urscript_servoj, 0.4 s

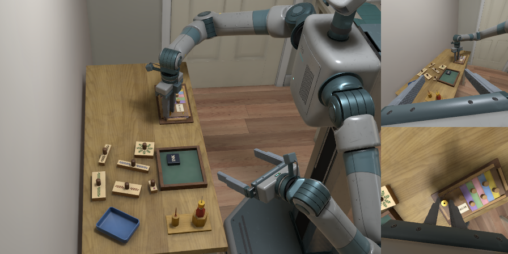R joints 58 41 -67 110 -112 99 99, 552 -215 39, -1 0 -100, -60 -80 0, 28. L joints -8 53 44 133 -65 79 -23, 409 339 327, 45 -79 -40, -85 -52 5, 128. Torso joints 755. Base. Camera 719 1203 1319, -13 -71 -69, -99 13 6
servoj([1.0164, 0.7172, -1.1691, 1.9185, -1.9506, 1.7218, 1.7344]) # right
rq_move(198) # right
servoj([-0.1424, 0.9248, 0.7715, 2.3220, -1.1265, 1.3860, -0.4002]) # left
rq_move(0) # left
set_torso([0.755])
set_base([0.000, 0.000, 0.0000])

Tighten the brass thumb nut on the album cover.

servoj([1.0844, 0.7322, -1.2649, 1.9186, -1.9177, 1.6669, 1.0294]) # right
rq_move(203) # right
servoj([-0.1419, 0.9257, 0.7718, 2.3221, -1.1258, 1.3859, -0.3993]) # left
